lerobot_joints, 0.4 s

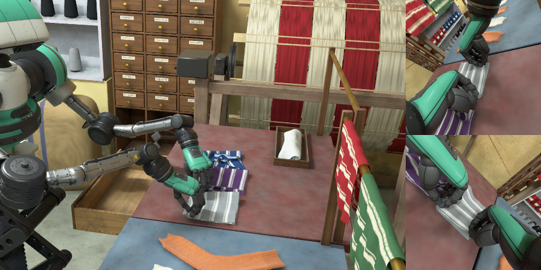R joints 78 27 -82 85 37 -58 56, 630 -28 816, 10 3 -100, 97 21 10, 0, tips 17 46 121, 20 55 124, 4 59 124, -12 55 122, -28 57 110. L joints 47 12 -20 79 45 -74 -31, 625 83 817, 6 -7 -100, -63 77 -9, 0, tips 15 -46 121, 21 -54 124, 4 -56 124, -13 -53 121, -28 -54 110. Torso joints 209. Base. Camera 845 -1105 1513, -15 91 -39, 98 18 3
{"right_j1.pos": 78.0, "right_j2.pos": 27.3, "right_j3.pos": -81.6, "right_j4.pos": 85.4, "right_j5.pos": 37.2, "right_j6.pos": -58.2, "right_j7.pos": 55.6, "right_grip.pos": 0, "right_thumb_x.pos": 16.8, "right_thumb_y.pos": 46.0, "right_thumb_z.pos": 120.8, "right_index_x.pos": 20.4, "right_index_y.pos": 55.3, "right_index_z.pos": 123.5, "right_middle_x.pos": 3.8, "right_middle_y.pos": 58.9, "right_middle_z.pos": 124.2, "right_ring_x.pos": -12.4, "right_ring_y.pos": 54.9, "right_ring_z.pos": 121.9, "right_little_x.pos": -27.7, "right_little_y.pos": 57.2, "right_little_z.pos": 109.5, "left_j1.pos": 47.1, "left_j2.pos": 12.4, "left_j3.pos": -20.4, "left_j4.pos": 78.5, "left_j5.pos": 45.2, "left_j6.pos": -74.2, "left_j7.pos": -31.4, "left_grip.pos": 0, "left_thumb_x.pos": 15.0, "left_thumb_y.pos": -45.9, "left_thumb_z.pos": 121.3, "left_index_x.pos": 20.7, "left_index_y.pos": -53.6, "left_index_z.pos": 124.4, "left_middle_x.pos": 4.5, "left_middle_y.pos": -55.8, "left_middle_z.pos": 124.1, "left_ring_x.pos": -12.5, "left_ring_y.pos": -52.5, "left_ring_z.pos": 121.4, "left_little_x.pos": -28.0, "left_little_y.pos": -54.1, "left_little_z.pos": 109.6, "t1.pos": 209.4, "forward.pos": 0.0, "left.pos": 0.0, "turn_left.pos": 0.0}

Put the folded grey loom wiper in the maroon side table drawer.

{"right_j1.pos": 78.2, "right_j2.pos": 28.1, "right_j3.pos": -81.4, "right_j4.pos": 86.8, "right_j5.pos": 37.4, "right_j6.pos": -59.0, "right_j7.pos": 55.9, "right_grip.pos": 2, "right_thumb_x.pos": 15.7, "right_thumb_y.pos": 37.0, "right_thumb_z.pos": 122.7, "right_index_x.pos": 20.7, "right_index_y.pos": 59.7, "right_index_z.pos": 124.5, "right_middle_x.pos": 3.8, "right_middle_y.pos": 61.6, "right_middle_z.pos": 124.6, "right_ring_x.pos": -12.4, "right_ring_y.pos": 60.3, "right_ring_z.pos": 121.8, "right_little_x.pos": -27.7, "right_little_y.pos": 61.5, "right_little_z.pos": 109.5, "left_j1.pos": 46.1, "left_j2.pos": 12.9, "left_j3.pos": -20.2, "left_j4.pos": 81.1, "left_j5.pos": 43.9, "left_j6.pos": -74.6, "left_j7.pos": -28.6, "left_grip.pos": 0, "left_thumb_x.pos": 15.5, "left_thumb_y.pos": -38.6, "left_thumb_z.pos": 122.9, "left_index_x.pos": 20.8, "left_index_y.pos": -57.4, "left_index_z.pos": 124.5, "left_middle_x.pos": 4.4, "left_middle_y.pos": -60.1, "left_middle_z.pos": 124.6, "left_ring_x.pos": -12.5, "left_ring_y.pos": -59.1, "left_ring_z.pos": 121.3, "left_little_x.pos": -28.4, "left_little_y.pos": -60.3, "left_little_z.pos": 109.5, "t1.pos": 209.3, "forward.pos": -0.1, "left.pos": -0.2, "turn_left.pos": 0.0}
